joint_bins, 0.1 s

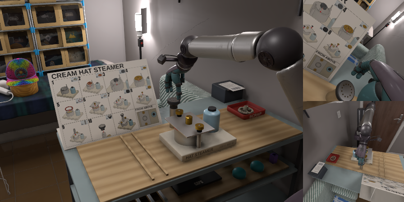R joints -34 35 -40 72 16 44 9, 686 83 166, -1 0 -100, 98 -18 -1, 73, tips 15 3 124, 24 90 125, 6 91 125, -10 40 66, -22 39 60. Torso joints 593. Base. Camera -161 690 586, 79 -47 -40, -52 -85 -2

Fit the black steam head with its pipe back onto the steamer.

128 128 128 128 128 128 128 194 128 128 128 128 128 128 128 128 128 128 128 128 128 128 128 128 128 128 128
